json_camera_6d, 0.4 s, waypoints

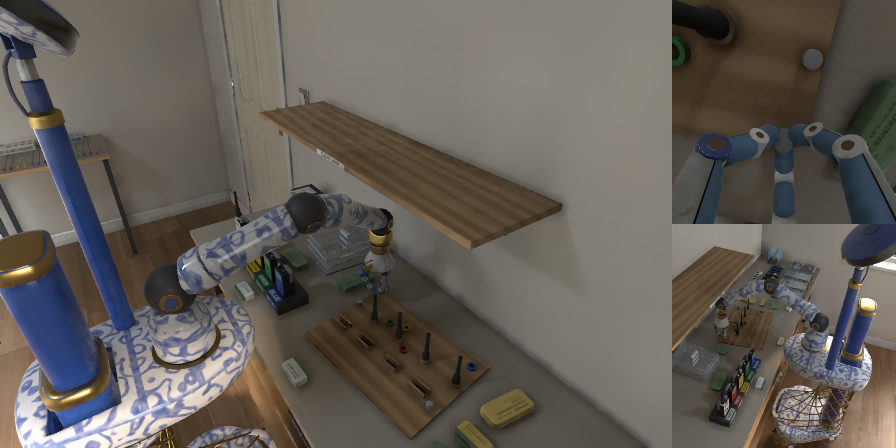R 138 206 1336, 3 86 52, -32 -48 82, 10, tips 0 -14 146, 11 6 146, -11 6 146. Base. Camera 915, -2 -86 -51
{"arm": {"position": [0.138, 0.206, 1.336], "rotation": [-0.946, 0.193, -0.260, -0.322, -0.479, 0.817], "gripper": 0.010, "thumb": [0.000, -0.014, 0.146], "index": [0.011, 0.006, 0.146], "middle": [-0.011, 0.006, 0.146]}, "base": [0.000, 0.000, 0.000]}

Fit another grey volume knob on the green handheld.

{"arm": {"position": [0.011, 0.143, 1.320], "rotation": [-0.963, 0.197, -0.183, -0.259, -0.500, 0.826], "gripper": 0.000, "thumb": [0.000, -0.001, 0.140], "index": [-0.004, -0.003, 0.137], "middle": [0.004, -0.002, 0.137]}, "base": [0.000, 0.000, 0.000]}
